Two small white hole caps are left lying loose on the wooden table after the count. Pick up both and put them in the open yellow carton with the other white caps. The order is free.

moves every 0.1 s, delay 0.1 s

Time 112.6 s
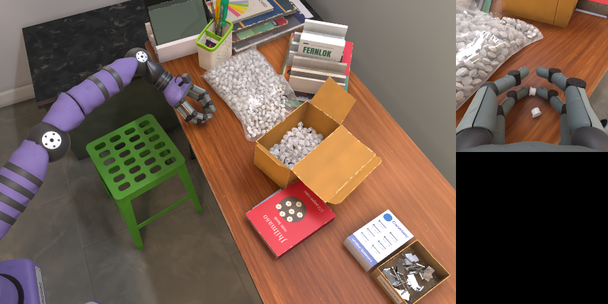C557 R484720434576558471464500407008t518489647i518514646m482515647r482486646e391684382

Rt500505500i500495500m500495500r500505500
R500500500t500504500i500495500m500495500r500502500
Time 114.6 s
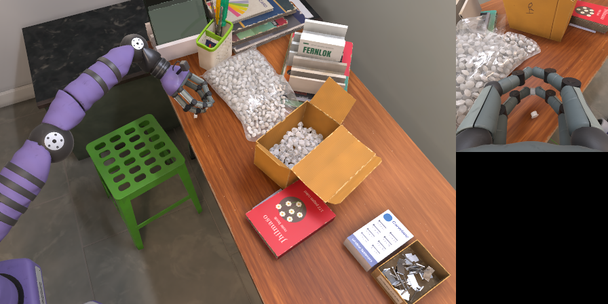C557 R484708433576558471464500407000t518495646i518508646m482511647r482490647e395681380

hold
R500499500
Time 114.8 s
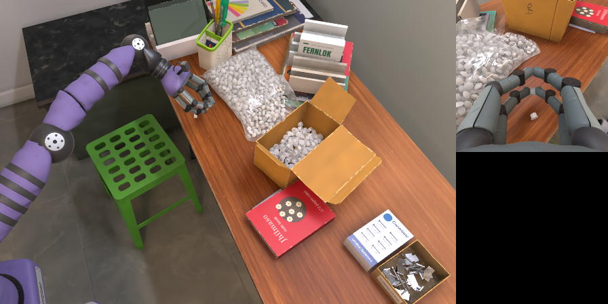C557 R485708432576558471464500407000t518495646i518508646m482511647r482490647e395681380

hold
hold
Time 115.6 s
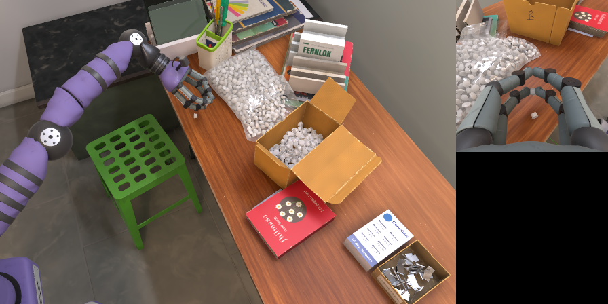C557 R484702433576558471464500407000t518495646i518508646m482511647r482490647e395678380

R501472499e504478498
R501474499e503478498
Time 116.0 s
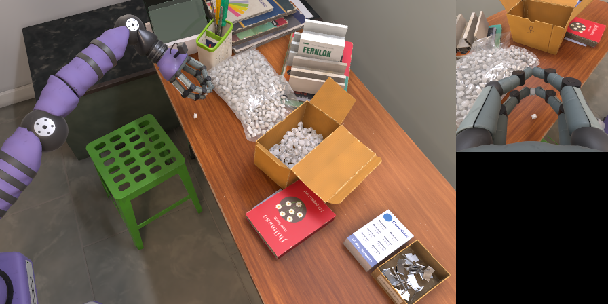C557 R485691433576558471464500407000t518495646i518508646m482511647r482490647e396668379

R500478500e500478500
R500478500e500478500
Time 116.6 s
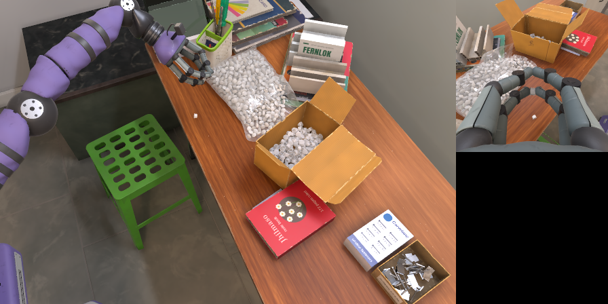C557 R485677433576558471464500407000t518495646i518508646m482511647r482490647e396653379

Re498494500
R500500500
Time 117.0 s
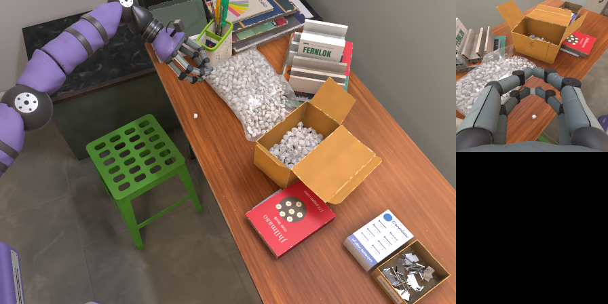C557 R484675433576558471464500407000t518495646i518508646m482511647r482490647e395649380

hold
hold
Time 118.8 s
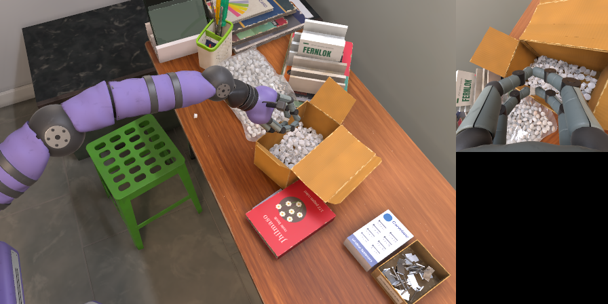C557 R542689401573567515471550418000t518495646i518508646m482511647r482490647e421638357

R514527498
R509522500
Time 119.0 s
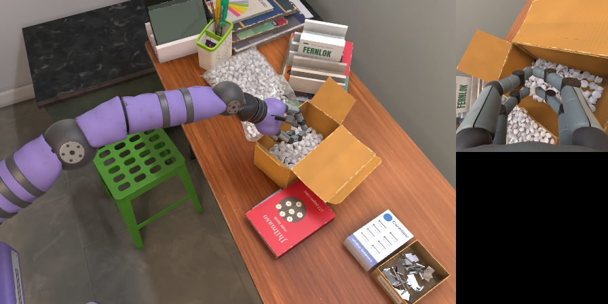C557 R546696400573566517471552420000t518495646i518508646m482511647r482490647e426645353

R504516501
R502511501
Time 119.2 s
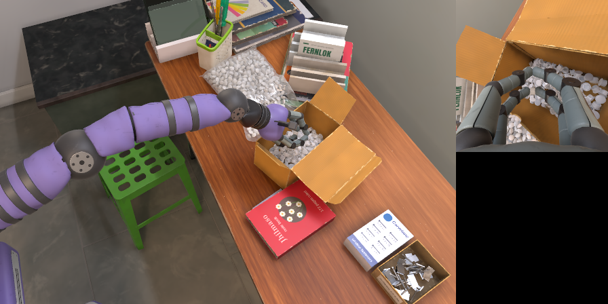C557 R548700400573566518471552420000t518495646i518508646m482511647r482490647e428651352

R501505500
R501502499
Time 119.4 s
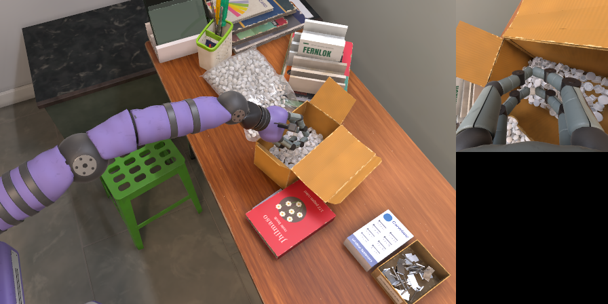C557 R548703401573566518472553420000t518495646i518508646m482511647r482490647e429653351

hold
R501500498
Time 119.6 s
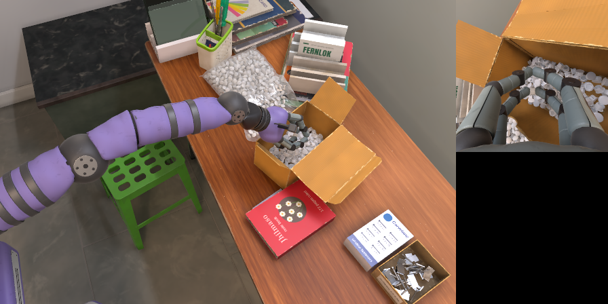C557 R548703401573566518472553420000t518495646i518508646m482511647r482490647e429654351

hold
hold
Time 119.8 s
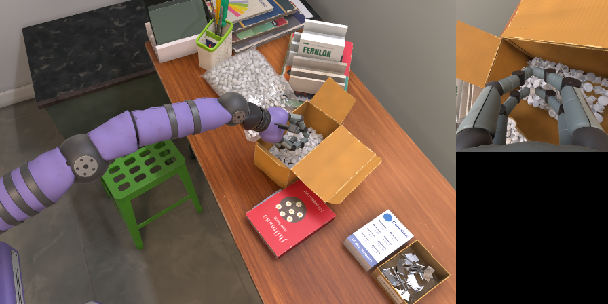C557 R548703400573566518472553420000t518495646i518508646m482511647r482490647e429654351

R500501500m500494498
R500502500t500497500i500502500m500498499r500502499
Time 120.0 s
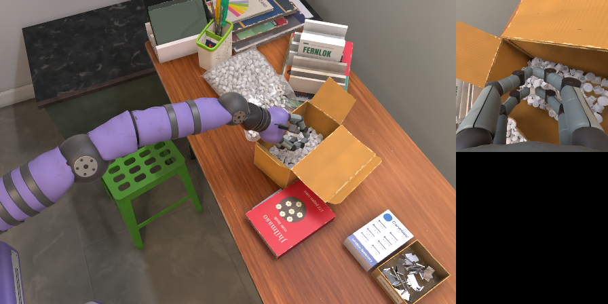C557 R548703400573566518472553420000t518495646i518508646m482511647r482490647e429654351

Rt500487501i500511501m500506500r500493500
R500499500t500482501i500516501m500512500r500487500
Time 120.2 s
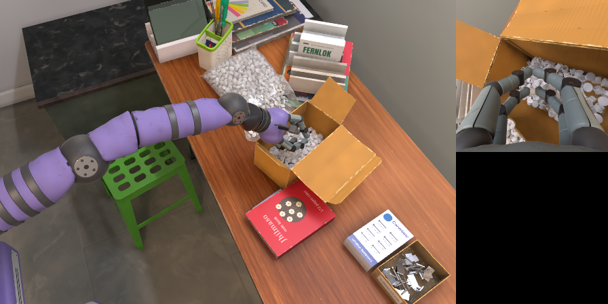C557 R548703400573566518472553420000t518493646i518509646m482512647r482489647e429654351

R498492500t500485500m500512500r500487500
R496484500i500508500m500508500r500492500
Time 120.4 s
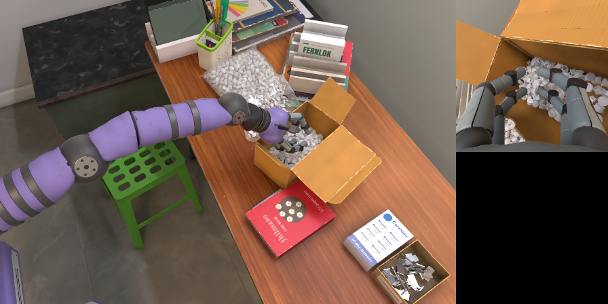C557 R548703400573566518472553420017t518483647i518516647m482516647r482484647e429654351

R492475501
R488470502
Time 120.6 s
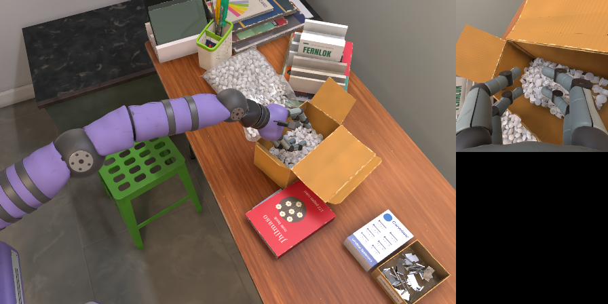C557 R547699400573566518472553420031t518476647i518523647m482524647r482477647e428650352

R478465506497499499500
R469465510494497499500
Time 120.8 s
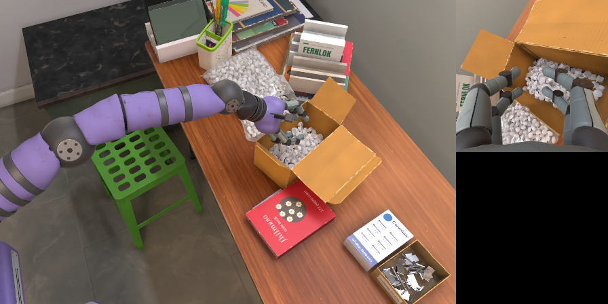C557 R544691401573566518472552419032t518476646i518524647m482524647r482476647e425643354

R461472516492496498500e464460516
R457483519490495497500
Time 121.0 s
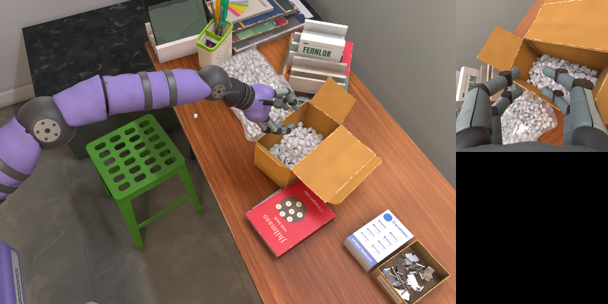C557 R536684404573566516475548416032t518476646i518524647m482524647r482476647e418633357

R454494523489495497500
R454502524490495497500
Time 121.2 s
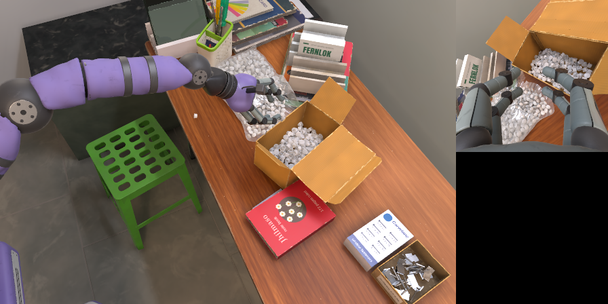C557 R526681409574565515480542412032t518476646i518524647m482524647r482476647e409625361

R455509524490495497500
R456514523489495497500
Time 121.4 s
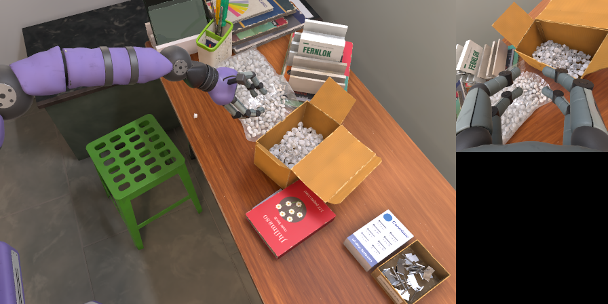C557 R516682414575564513485536408032t518476646i518524647m482524647r482476647e400622367

R458520523489495497500
R460524523489495497500
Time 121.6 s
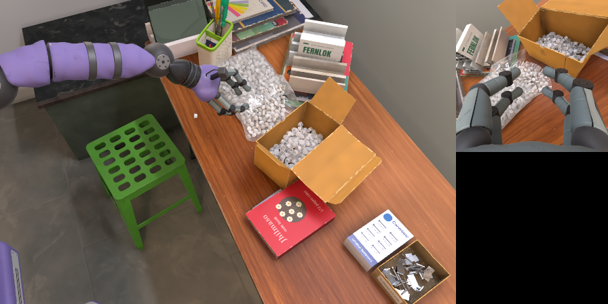C557 R506686419576564511490528405032t518476646i518524647m482524647r482476647e391623372

R461526522490495497500
R462529521490495497500
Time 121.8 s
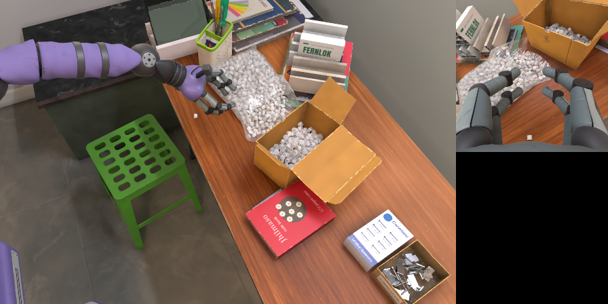C557 R497691424578563509494520402032t518476646i518524647m482524647r482476647e383626377

R464532519490495497500e465531521
R467533518490495497500e467536519
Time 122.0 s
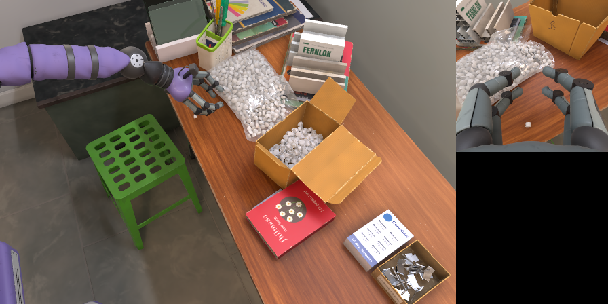C557 R489698429579561507499513401032t518476646i518524647m482524647r482476647e375630382

R473531515491495497500e474531513
R480527511493496497500e483525509
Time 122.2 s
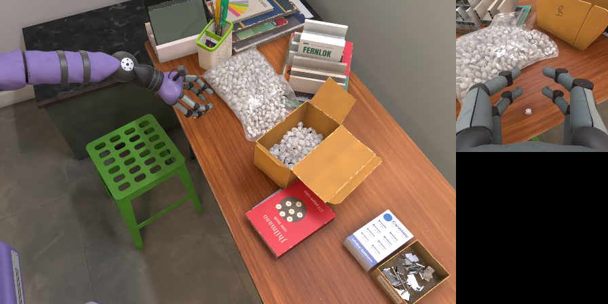C557 R482706433580560506503505400032t518476646i518524647m482524647r482476647e367638386

R486521507496498499500e489519506
R491514504
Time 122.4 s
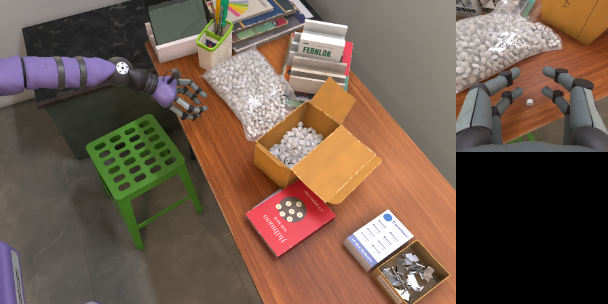C557 R478711435581559505506501400032t518476646i518524647m482524647r482476647e363644388

R496507501500500500500
hold
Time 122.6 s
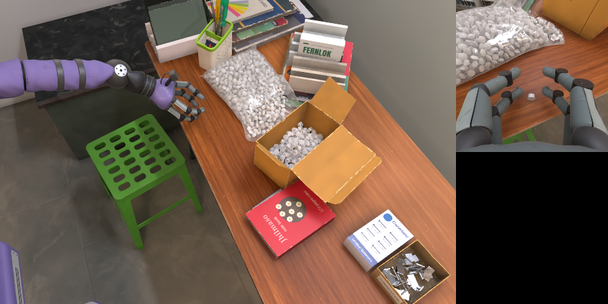C557 R477714435581559505506500400032t518476646i518524647m482524647r482476647e362647389

hold
hold
R500507501t500505500i500494500m500495500r500505500
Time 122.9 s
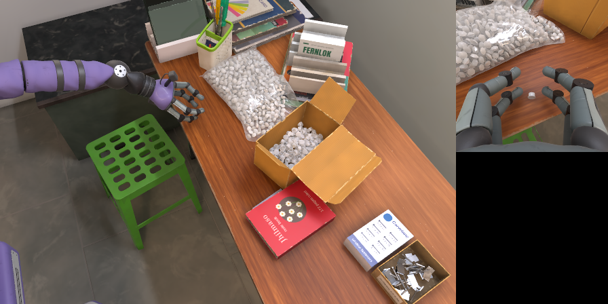C557 R476714436581559505506500400032t518476646i518524647m482524647r482476647e361648389

R500513501
R500513501t500505500i500494500m500495500r500505500
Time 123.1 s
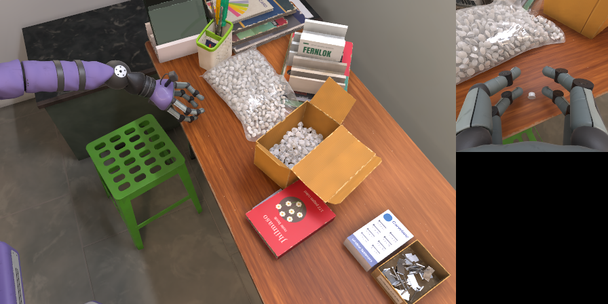C557 R476715436581559505506500400030t518477646i518523647m482523647r482477647e361649389

R500509501t500505500i500494500m500495500r500505500
R500506500t500505500i500494500m500495500r500505500e498508501
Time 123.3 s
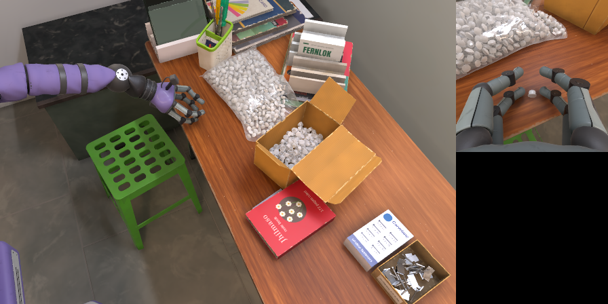C557 R476718436581559505506500400022t518480646i518519647m482520647r482481647e362651390

R500503499t500505500i500494500m500495500r500505500e496507501
R501501499t500505500i500494500m500495500r500505500
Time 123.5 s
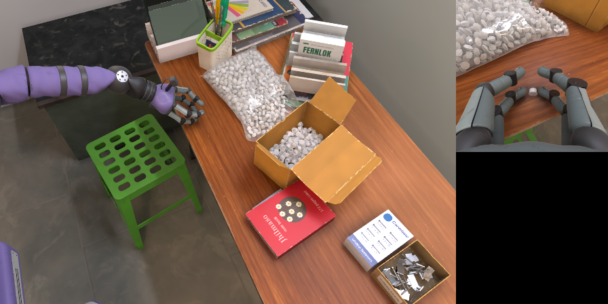C557 R476720436581559505506500400016t518484646i518515647m482517647r482483647e361653390

Rt500505500i500494500m500495500r500505500
Rt500505500i500494500m500495500r500505500
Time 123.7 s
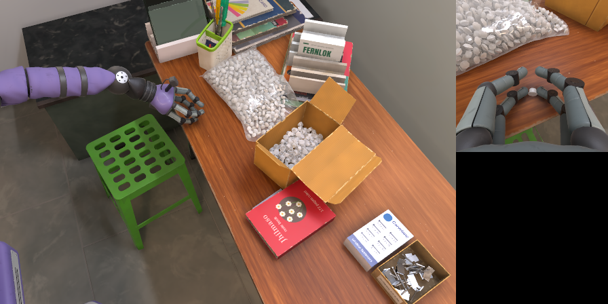C557 R476720436581559505506500400011t518486646i518513647m482515647r482485647e361654390

Rt500505500i500494500m500500499r500501500
Rt500505500m500500499r500500499
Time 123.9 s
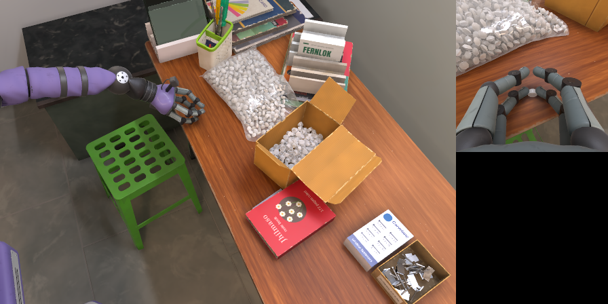C557 R476720436581559505506500400003t518490646i518509647m482513647r482487647e361654390

Rt500505500
R500497500t500502499i500494497m500493498r500507498
